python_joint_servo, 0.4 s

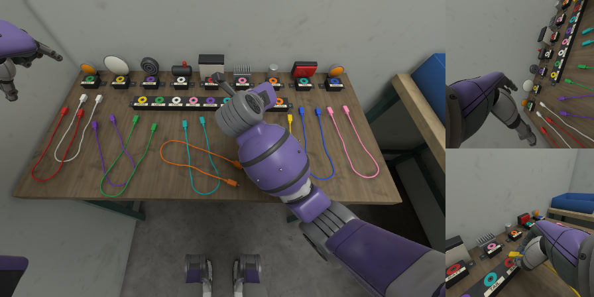R joints 44 7 -39 110 -34 -93 104, 544 -79 72, 58 19 -79, 45 -89 12, 1, tips 16 35 124, 17 59 124, 7 45 63, -10 43 56. L joints 22 71 18 130 53 -73 -2, 464 383 222, 26 40 -88, -90 44 -7, 72, tips 15 12 123, 15 -105 124, 6 -44 75, -10 -40 67. Torso joints 421. Base. Head 0 62. Camera 155 0 483, 47 0 -88, 0 -100 0
right.servo_j([0.768, 0.121, -0.675, 1.928, -0.597, -1.626, 1.808])
right.gripper.move(0.001)
right.move_thumb(0.016, 0.035, 0.124)
right.move_index(0.017, 0.059, 0.124)
right.move_middle(0.007, 0.045, 0.063)
right.move_ring(-0.010, 0.043, 0.056)
left.servo_j([0.381, 1.240, 0.323, 2.264, 0.933, -1.267, -0.031])
left.gripper.move(0.072)
left.move_thumb(0.015, 0.012, 0.123)
left.move_index(0.015, -0.105, 0.124)
left.move_middle(0.006, -0.044, 0.075)
left.move_ring(-0.010, -0.040, 0.067)
torso.move(0.421)
base.move(0.000, 0.000, 0.000)
head.move(0.001, 1.080)

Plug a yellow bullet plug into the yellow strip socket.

right.servo_j([0.918, 0.213, -0.747, 1.901, -0.337, -1.574, 1.629])
right.gripper.move(0.000)
right.move_thumb(0.019, 0.052, 0.118)
right.move_index(0.019, 0.043, 0.118)
right.move_ring(-0.010, 0.042, 0.056)
left.servo_j([0.381, 1.240, 0.326, 2.264, 0.935, -1.268, -0.031])
left.move_index(0.015, -0.106, 0.124)
left.move_middle(0.007, -0.043, 0.075)
